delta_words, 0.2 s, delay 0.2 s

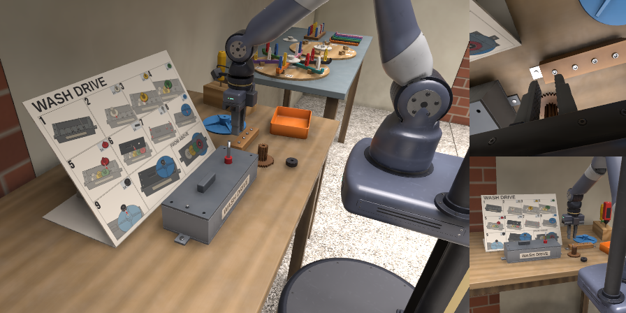R 27 420 858, 0 100 -1, 41 0 91, 22. Base. Camera 493, 2 51 86, 100 -4 0

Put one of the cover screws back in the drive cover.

R right 6 down 38 away 10 tipaway 0 B500500500
